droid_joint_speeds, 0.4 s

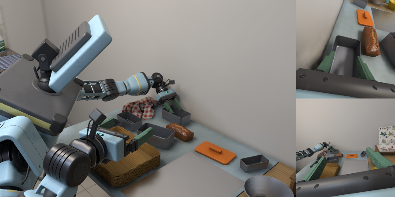R joints 50 61 27 134 -68 59 -7, 395 -263 426, 56 83 -7, 83 -56 6, 110. L joints 82 51 -21 34 -82 83 -84, 619 553 65, 51 -61 -61, -77 -64 -1, 59. Torso joints 386. Base. Camera 426 -931 809, 2 91 -41, 100 -3 0

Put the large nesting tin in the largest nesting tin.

[0.00, 0.00, 0.00, 0.00, 0.00, 0.00, 0.00, 0.00, -0.04, 0.16, 0.02, 0.44, 0.05, 0.04, 0.39, 0.41, 0.000, 0.000, 0.000, 0.000]
